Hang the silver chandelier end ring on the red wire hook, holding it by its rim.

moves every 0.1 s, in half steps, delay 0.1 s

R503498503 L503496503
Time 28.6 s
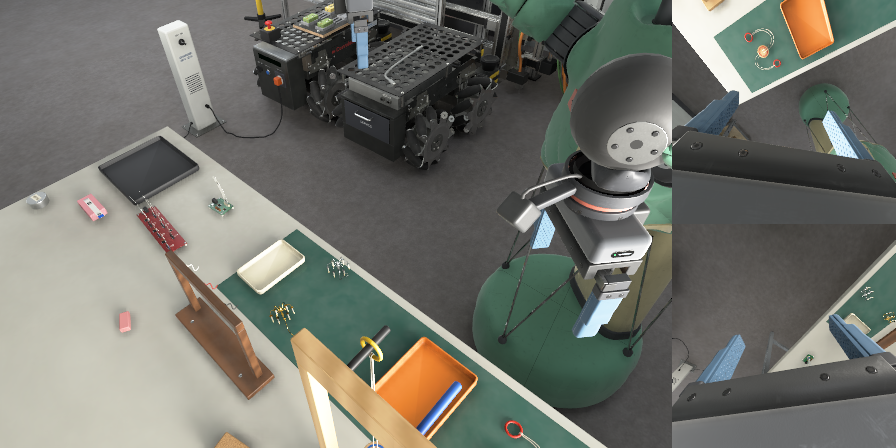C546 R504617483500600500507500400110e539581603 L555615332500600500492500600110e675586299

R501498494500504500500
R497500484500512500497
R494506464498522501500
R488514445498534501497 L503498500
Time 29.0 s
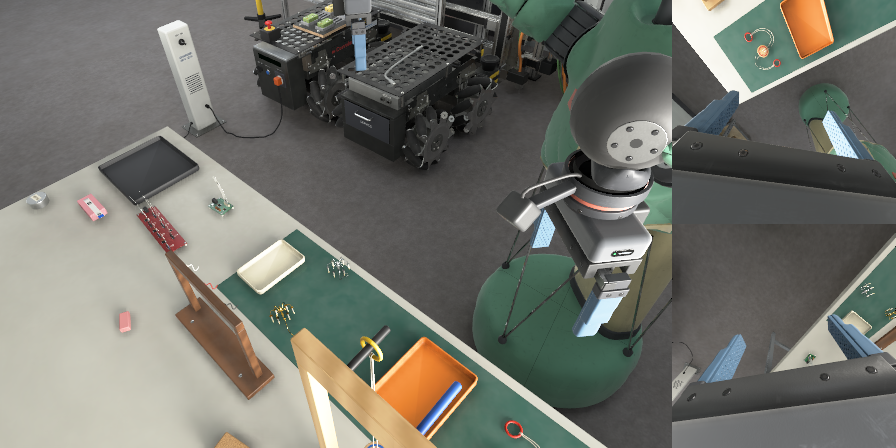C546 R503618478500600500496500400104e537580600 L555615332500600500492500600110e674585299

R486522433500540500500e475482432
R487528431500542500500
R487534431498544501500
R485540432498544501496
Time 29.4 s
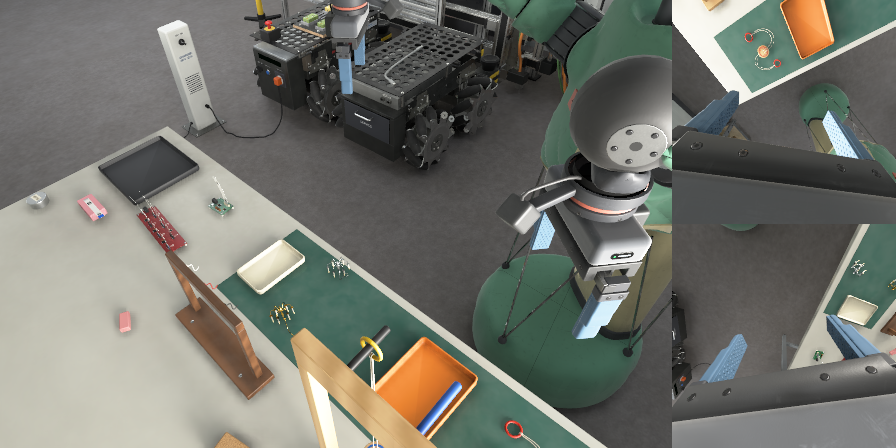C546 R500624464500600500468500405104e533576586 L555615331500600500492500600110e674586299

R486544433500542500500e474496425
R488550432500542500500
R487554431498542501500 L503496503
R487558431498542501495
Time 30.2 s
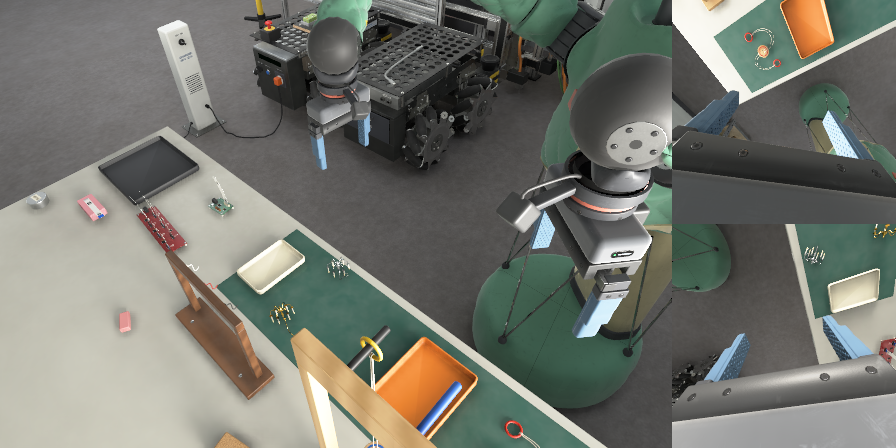C546 R493649433500600500418500443095e524578556 L555615332500600500492500600110e674585299

R486574433500542500500
R485578432500542503500
R487584431500542503500e482534406
R487586431498542501497e485538403
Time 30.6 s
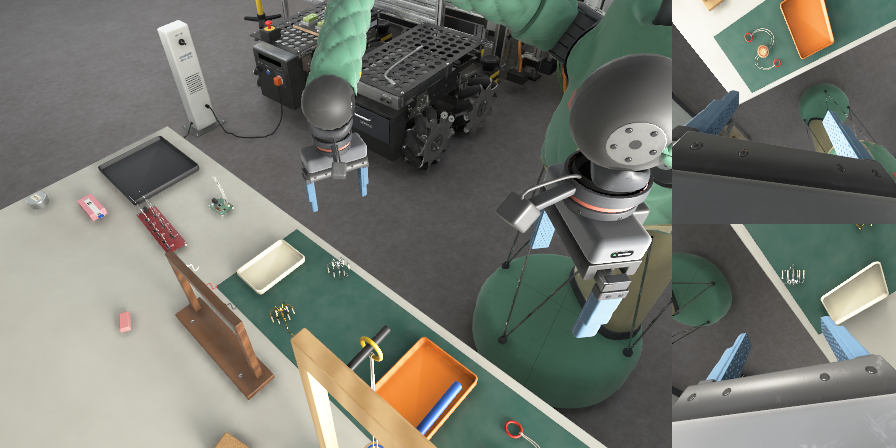C546 R489669416500600501403500475088e520583538 L555615332500600500492500600110e675585299

R490570444498536501500
R492548462498524501500
R498522481498512501500
hold
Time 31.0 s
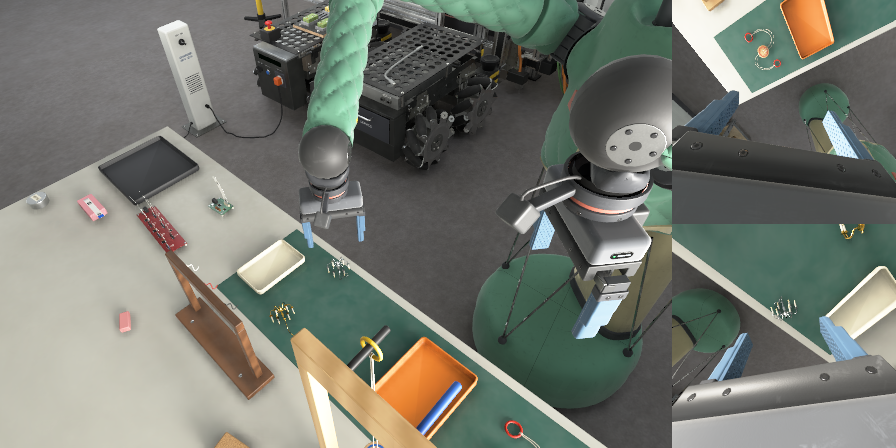C546 R487679409500600500400500491088e519588527 L555615332500600500492500600110e675585299

hold
hold
R501498502
hold
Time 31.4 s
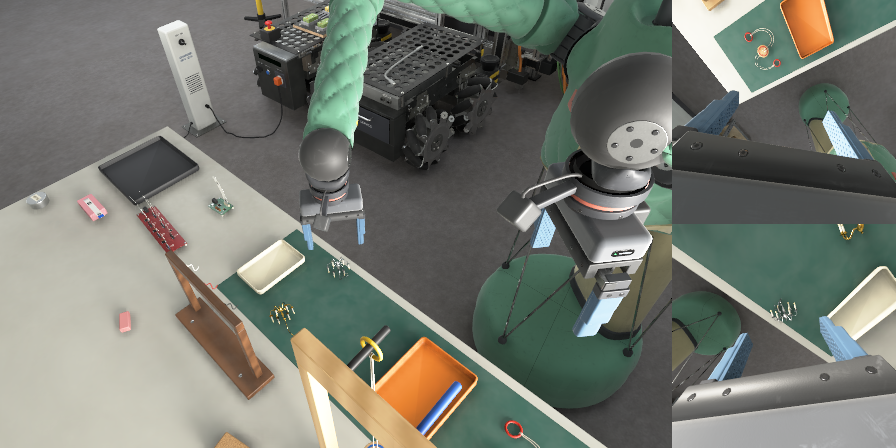C546 R487679409500600500400500491088e519588527 L555615332500600500492500600110e675585299

hold
R503494503
hold
R503496503
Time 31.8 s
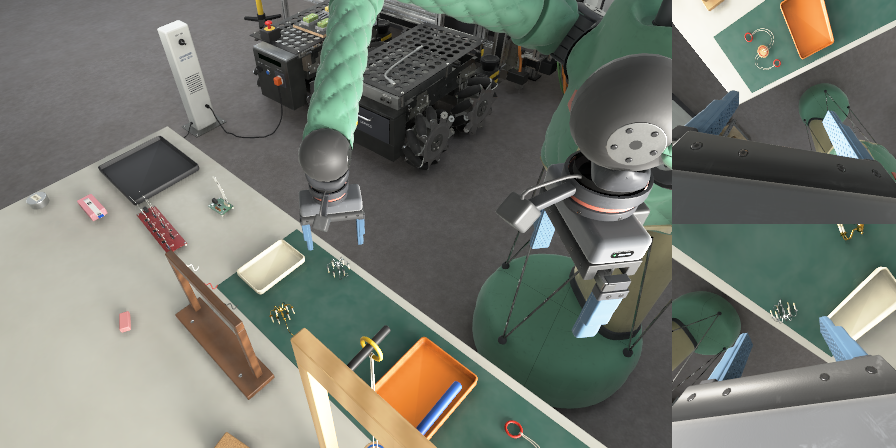C546 R487678409500600500400500491088e519588527 L555615332500600500492500600110e675585299

hold
hold
R501520504500498500497
R502544506500494500496
R504560507500492500500
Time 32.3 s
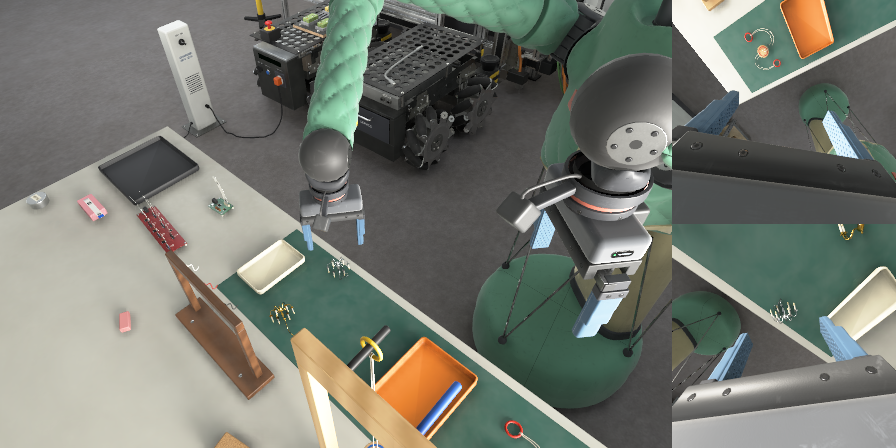C546 R487682409500600500401500490084e518591527 L555615332500600500492500600110e674585299

R502560506498494501497
R503556503
R503544503500498500497
R503540503e492528481
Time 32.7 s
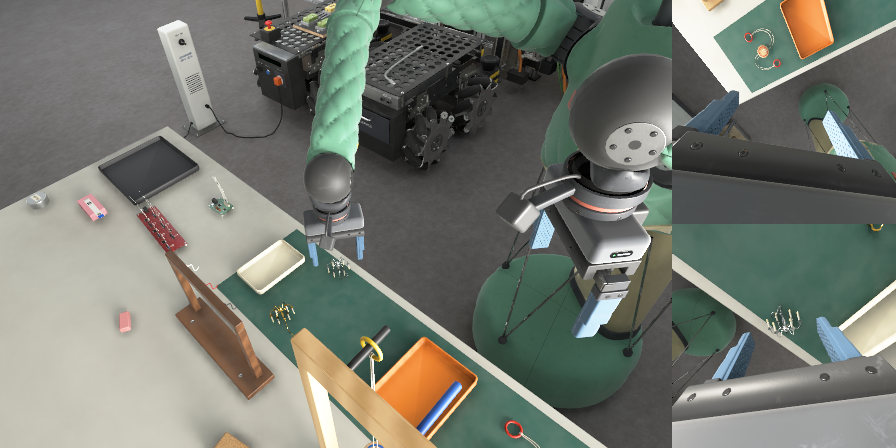C546 R487694410500600500401500486078e515597527 L555615332500600500492500600110e675585299

R501534502500500500497
R501518502
R503504503500500500497
hold
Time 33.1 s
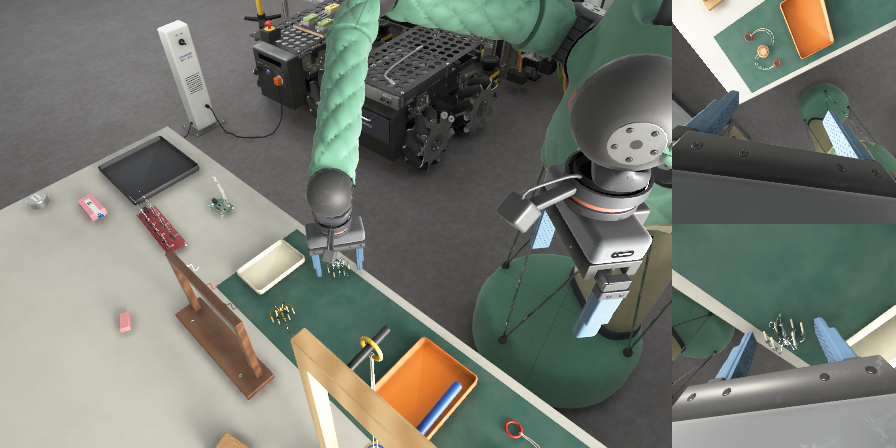C546 R488701410500600500401500485072e515599525 L555615332500600500492500600110e675585299

R501496502498500501497
hold
R501496502500500500497
hold
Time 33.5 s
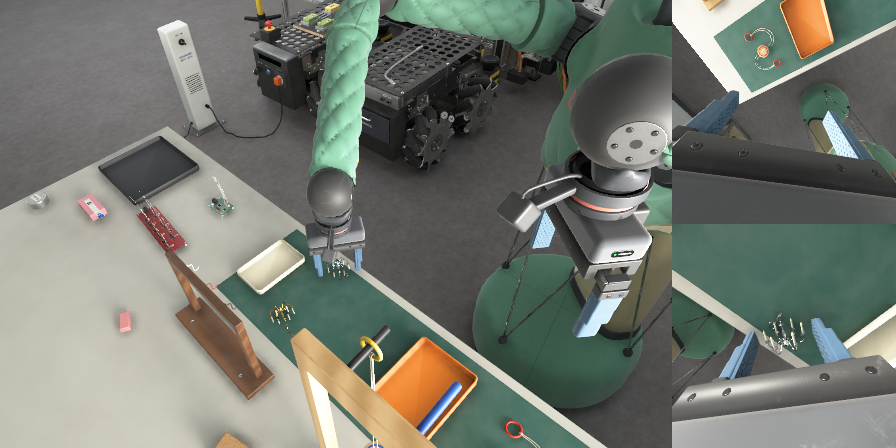C546 R488701410500600500401500485066e515599526 L555615332500600500492500600110e675585299

R503498503500500500497
hold
R501496502500500500497
R501496502
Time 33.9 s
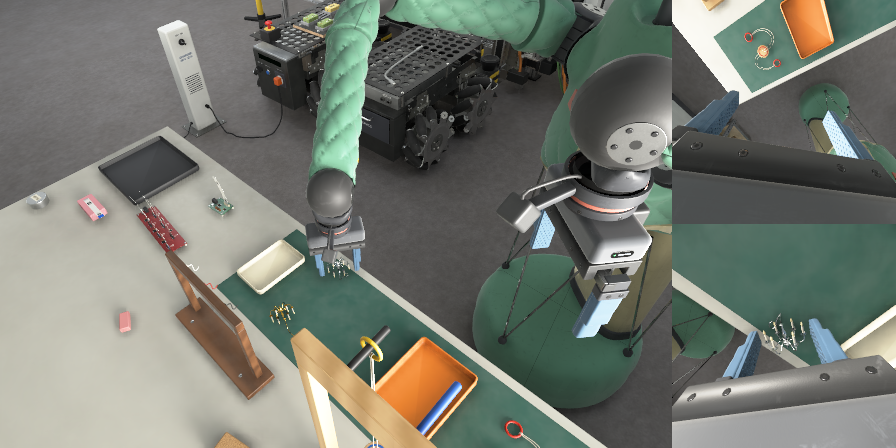C546 R488701410500600500401500485060e515599526 L555615332500600500492500600110e675585299

R501496502500500500497
hold
R501496502498500501497
hold
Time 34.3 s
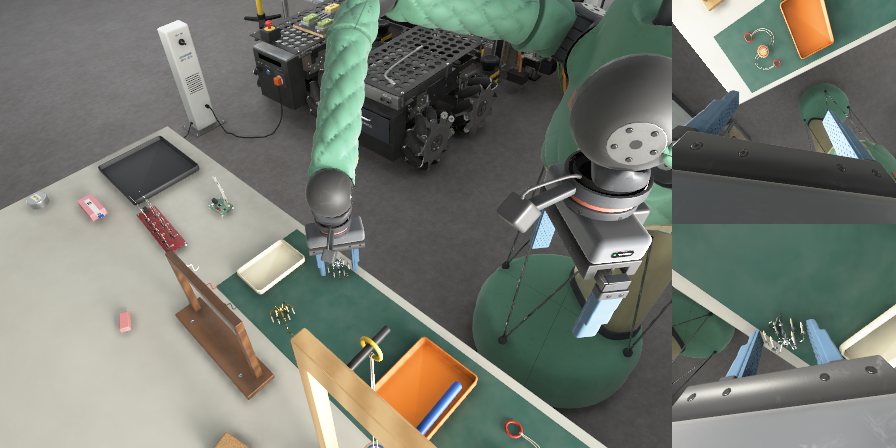C546 R488701410500600500401500485054e515599526 L555615332500600500492500600110e675585299

R503498503500500500497
R503498503
R501498502500500500497
R501496502
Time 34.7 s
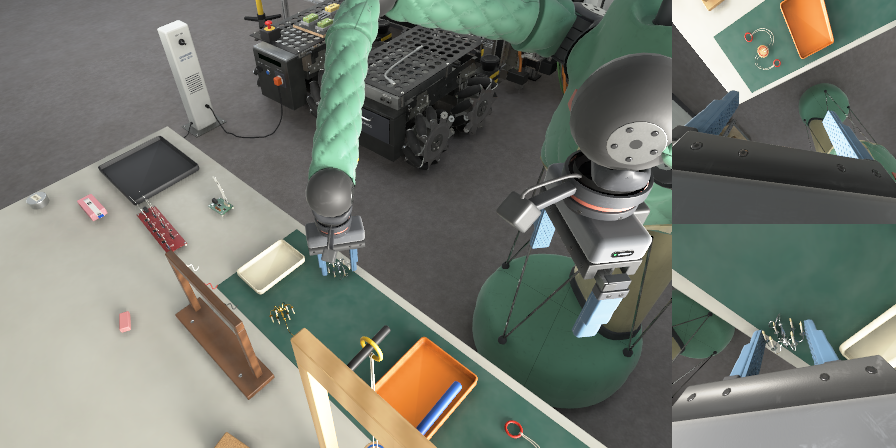C546 R488701410500600500401500485049e515599526 L555615332500600500492500600110e675585299

R503494500500498500500
R506488495500484500500
R511480488500470500500
R514476486500462500500
